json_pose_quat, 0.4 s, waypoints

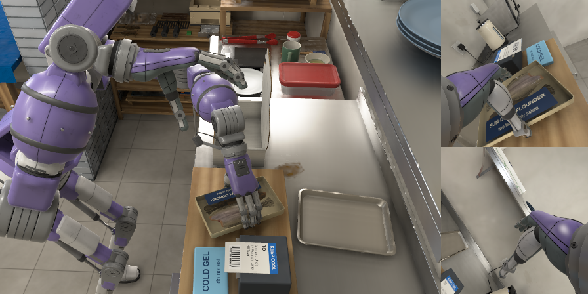R 483 -340 493, 61 -22 -76, 77 36 52, 96, tips 15 -12 123, 21 106 124, 4 106 125, -13 107 122. L 541 -232 90, 1 -3 -100, -40 92 -3, 96, tips 16 22 118, 21 -114 119, 4 -113 121, -13 -113 118. Base. Camera 521 -869 885, -3 73 -68, 100 4 0
{"right": {"position": [0.483, -0.340, 0.493], "rotation": [0.332, 0.555, 0.756, 0.099], "gripper": 0.096, "thumb": [0.015, -0.012, 0.123], "index": [0.021, 0.106, 0.124], "middle": [0.004, 0.106, 0.125], "ring": [-0.013, 0.107, 0.122]}, "left": {"position": [0.541, -0.232, 0.090], "rotation": [0.004, -0.204, 0.979, -0.016], "gripper": 0.096, "thumb": [0.016, 0.022, 0.118], "index": [0.021, -0.114, 0.119], "middle": [0.004, -0.113, 0.121], "ring": [-0.013, -0.113, 0.118]}, "base": [0.000, 0.000, 0.000]}

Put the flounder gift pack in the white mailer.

{"left": {"position": [0.527, -0.211, 0.103], "rotation": [0.015, -0.254, 0.967, -0.026], "thumb": [0.013, 0.014, 0.120], "index": [0.021, -0.107, 0.122], "middle": [0.004, -0.109, 0.122], "ring": [-0.012, -0.108, 0.120]}}
